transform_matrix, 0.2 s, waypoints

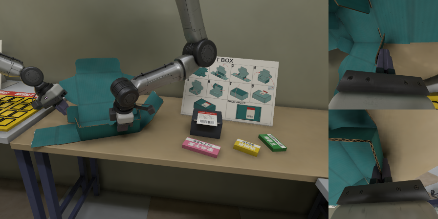R -44 -78 46, 33 9 -94, -91 -23 -35, 3. L 66 151 67, 4 -57 -82, 28 79 -54, 0. Base. Camera -771 -122 457, 90 -14 -42, -13 -99 5
right matrix: 0.249 -0.909 0.335 -0.044 -0.969 -0.232 0.089 -0.078 -0.003 -0.346 -0.938 0.046; gripper: 0.003
left matrix: -0.960 0.277 0.041 0.066 0.204 0.794 -0.573 0.151 -0.191 -0.542 -0.818 0.067; gripper: 0.000
base: 0.000 0.000 0.000

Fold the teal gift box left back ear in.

right matrix: 0.252 -0.910 0.329 -0.043 -0.968 -0.236 0.087 -0.078 -0.002 -0.341 -0.940 0.042; gripper: 0.000
left matrix: -0.964 0.230 0.134 0.062 0.145 0.876 -0.460 0.121 -0.223 -0.424 -0.878 0.077
